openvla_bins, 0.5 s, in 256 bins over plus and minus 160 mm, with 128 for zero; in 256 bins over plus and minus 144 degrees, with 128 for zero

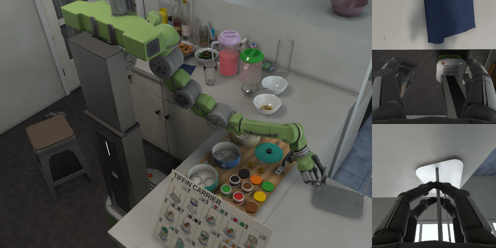R 546 243 1455, 51 83 24, 61 -54 57, 0, tips 18 -6 146, 18 6 146, -18 9 147, -18 -3 145. L -166 -399 2134, 4 75 66, 75 41 -52, 126, tips 18 74 147, 18 -74 147, -18 -74 147, -18 74 147. Base. Camera 1253, -5 -75 -66

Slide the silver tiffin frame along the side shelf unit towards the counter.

82 133 125 128 130 129 0 128 124 130 128 135 131 128 135 132 128 120 131 128 128 128 128 128 128 255 128 128 128 128 128 128 128 128 128 128 128 128 128 128 128
